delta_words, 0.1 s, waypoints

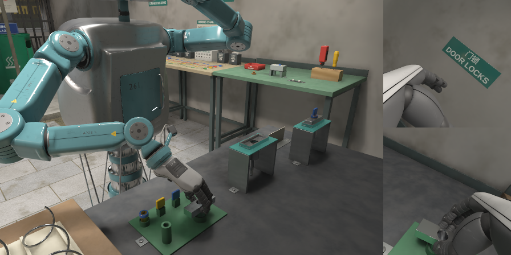R 16 415 541, 31 94 17, 66 -8 -74, 20, tips 15 29 124, 24 63 125, 7 64 125. L 102 -90 723, 0 7 -100, -100 8 1, 96, tips 15 12 123, 21 -106 124, 4 -106 125. Camera 1269, 0 37 93, 100 1 0

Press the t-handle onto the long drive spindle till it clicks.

R right 4 up 49 away 4 close 14t501515496i499493498m499492497 L right 0
